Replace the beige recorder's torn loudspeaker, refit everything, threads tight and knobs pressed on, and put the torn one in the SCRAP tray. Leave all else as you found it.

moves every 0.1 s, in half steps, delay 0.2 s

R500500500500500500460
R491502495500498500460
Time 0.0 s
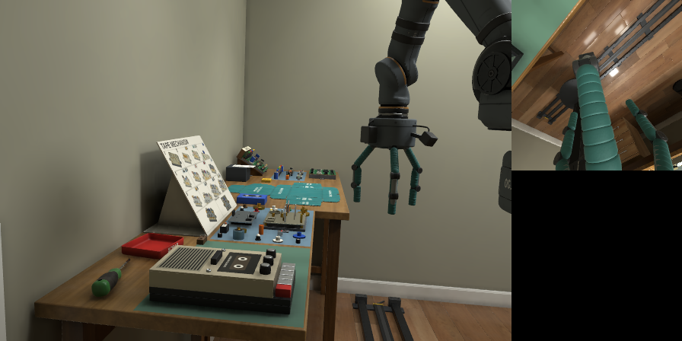C507 R574543482500600499516501599128e583420452

R478504485500494500460
R454508468500490500460
R429512450500484500460
R413514440500480500460
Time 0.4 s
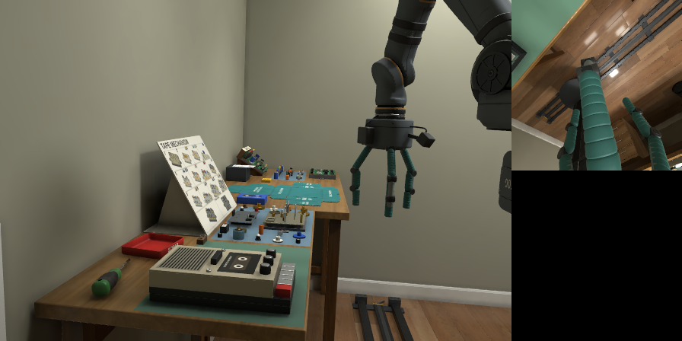C507 R571544480500600499513501599111e581420451

R408516436500480500460
R408516436500480500460
R408516436499478502460
R406516436499478502461
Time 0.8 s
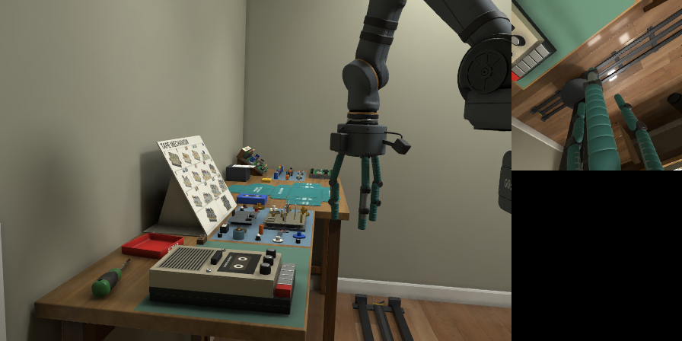C507 R552547467501600500499500600075e567420446

R406516436499480502500
R406516436500480500500
R408516436500478500500
R410516437499478502500
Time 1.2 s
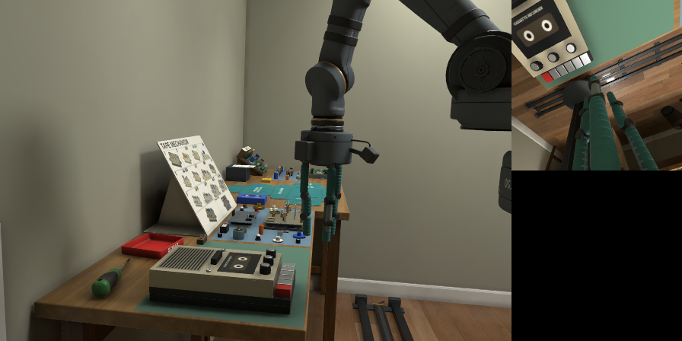C507 R531551453500600500483500598039e550422438

R414514439501480503500
R429512450501484503500
R451508465499488502500
R475504482
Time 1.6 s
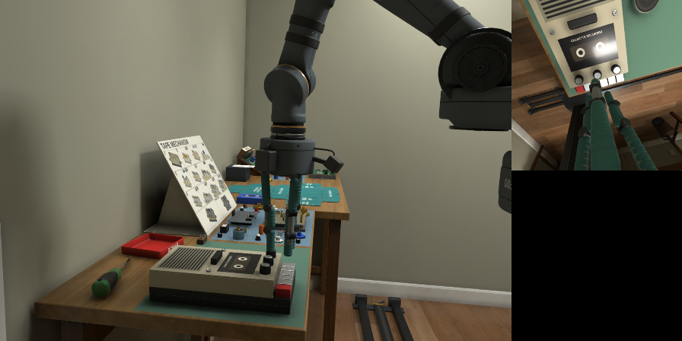C507 R512554440501600500467500594032e534426428

R491502495
hold
hold
hold
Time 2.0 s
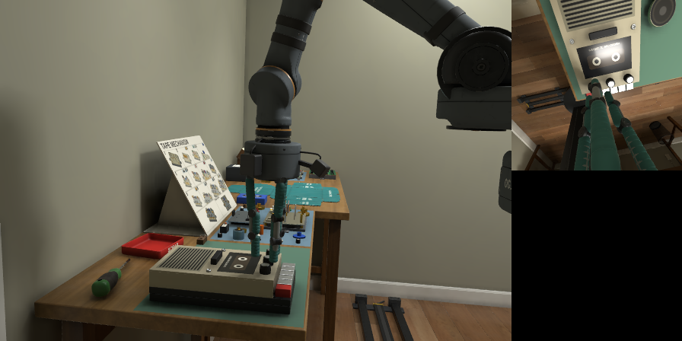C507 R507555437500600500464500593032e529428424

R496508492
R492518486500502500500
R491526488
R498528495
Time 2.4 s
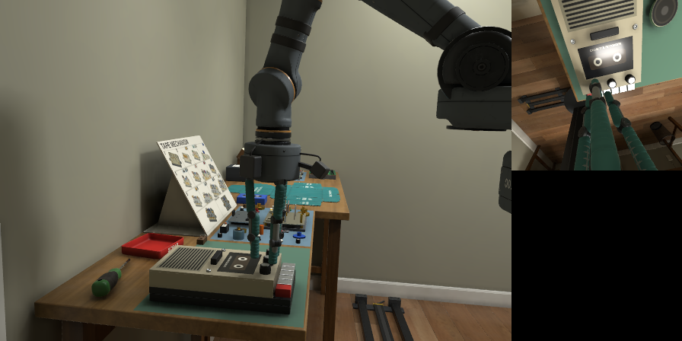C507 R506556436500600500464500593032e528428424

R500518500
hold
hold
R501498498500500500478
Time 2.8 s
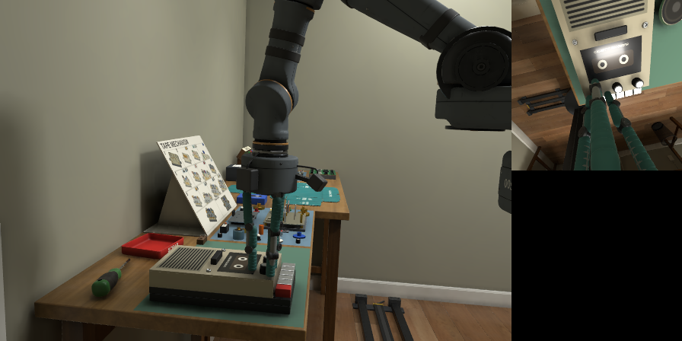C507 R506561435500600500465500594032e524432425

R500500500
hold
R500500500
hold
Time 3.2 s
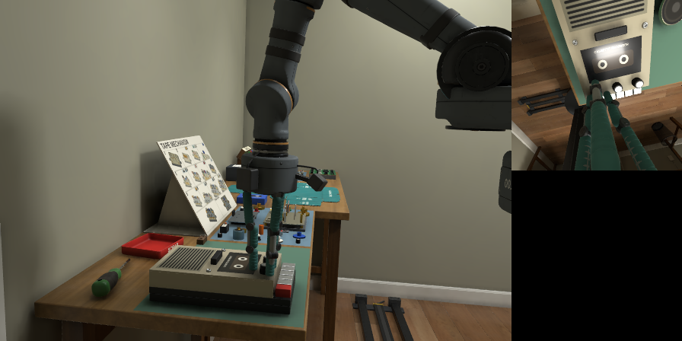C507 R506561435500600500465500593024e525432425

hold
hold
hold
hold
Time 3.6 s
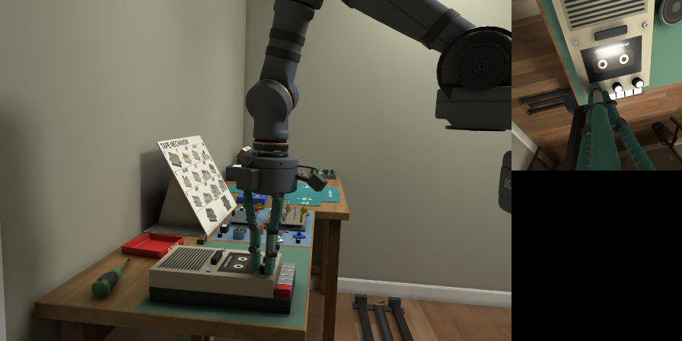C507 R506561434500600500465500594018e524432425

hold
R500494500
R500488500
R500480500
R500480500
R500490500
hold
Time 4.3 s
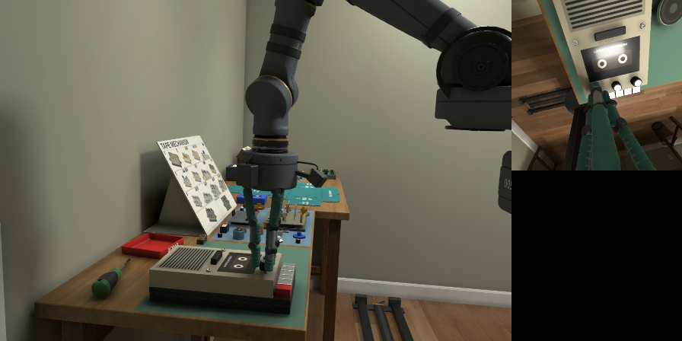C507 R506559434500600500465500594018e526430424

hold
hold
R500490500
R500480500
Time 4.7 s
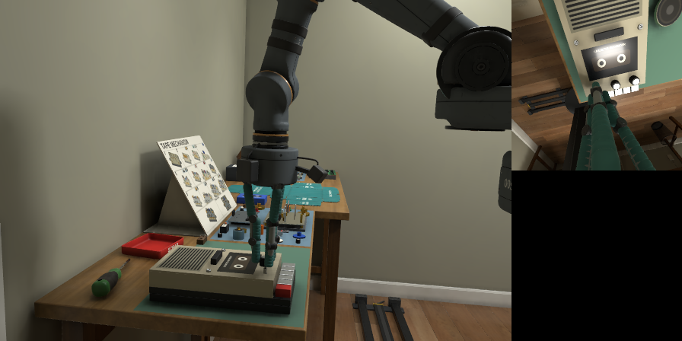C507 R505557435500600500465500594018e526429424

R502484501
hold
hold
hold
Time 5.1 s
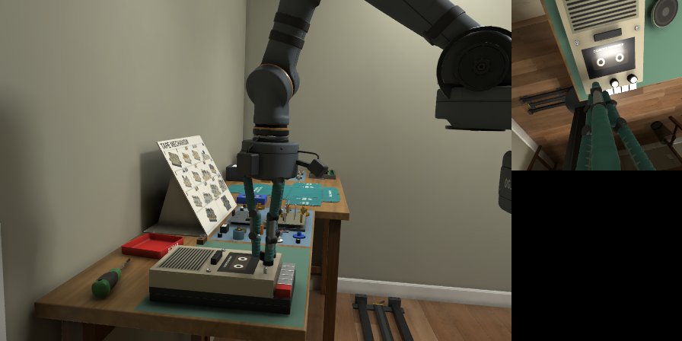C507 R506555435500600500464500593018e528427423

B500497500
B500489500
B500478500
B500467501
